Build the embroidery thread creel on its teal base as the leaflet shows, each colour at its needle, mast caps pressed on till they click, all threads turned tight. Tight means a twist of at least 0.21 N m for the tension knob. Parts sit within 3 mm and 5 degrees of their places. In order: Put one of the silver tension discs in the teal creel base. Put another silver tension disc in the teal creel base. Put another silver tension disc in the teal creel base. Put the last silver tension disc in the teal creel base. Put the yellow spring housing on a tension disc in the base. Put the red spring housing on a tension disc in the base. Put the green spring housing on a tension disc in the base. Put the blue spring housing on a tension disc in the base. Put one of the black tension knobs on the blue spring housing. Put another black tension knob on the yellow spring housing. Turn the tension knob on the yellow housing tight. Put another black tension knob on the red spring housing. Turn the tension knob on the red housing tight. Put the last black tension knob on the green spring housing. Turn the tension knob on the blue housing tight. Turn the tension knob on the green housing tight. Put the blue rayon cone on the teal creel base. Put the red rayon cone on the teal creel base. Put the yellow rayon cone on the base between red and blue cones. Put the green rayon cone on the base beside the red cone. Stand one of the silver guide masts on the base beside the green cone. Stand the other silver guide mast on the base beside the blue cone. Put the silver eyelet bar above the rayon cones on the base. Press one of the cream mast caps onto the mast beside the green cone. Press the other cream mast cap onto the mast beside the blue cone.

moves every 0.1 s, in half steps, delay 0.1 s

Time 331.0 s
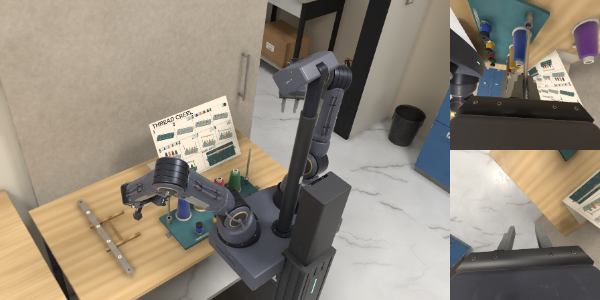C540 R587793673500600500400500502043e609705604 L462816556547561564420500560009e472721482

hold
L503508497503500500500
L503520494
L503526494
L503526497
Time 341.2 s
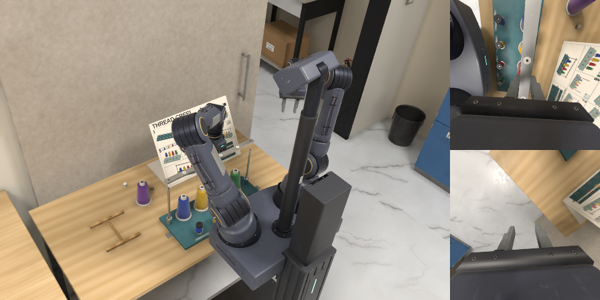C540 R587793673500600500400500502043e609705603 L502800587500600500436500577022e483708518

L501512499500502500500
L501508499
hold
hold
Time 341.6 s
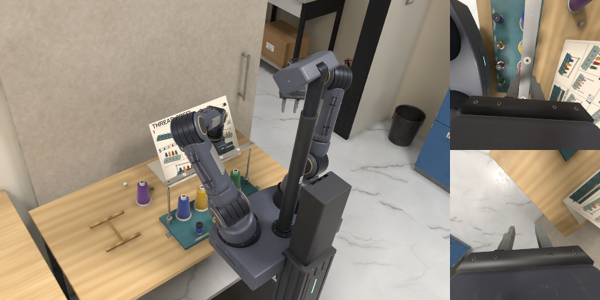C540 R587793673500600500400500502043e609705603 L502802587500600500437500578022e482709520

hold
R500498497
hold
L500498497
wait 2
L497508494
L497518492500502500500
L499522493
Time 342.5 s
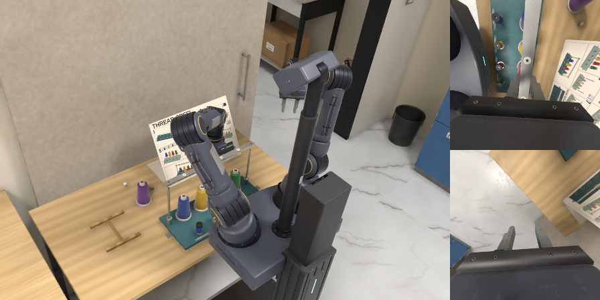C540 R587793673500600500400500502043e609705603 L502803587500600500437500578022e482709520

L501522496
L500524497
L500524497
hold
